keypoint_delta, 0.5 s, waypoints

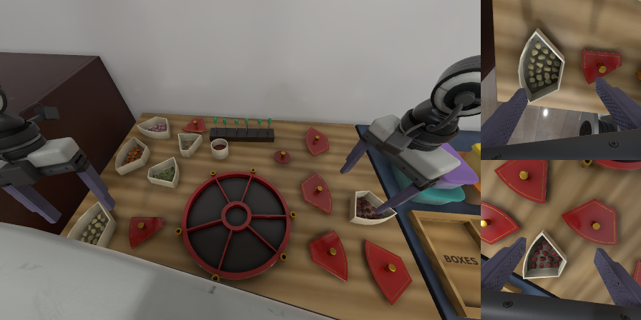R 294 384 222, -1 100 0, -35 0 93, 104. L -357 392 169, 6 97 -23, 97 0 25, 104. Base. Head 14 52. Camera 1279, 0 78 62, 100 0 0

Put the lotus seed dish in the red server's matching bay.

R571563500469499491536500506 L474564489483497447475496524 B500500500
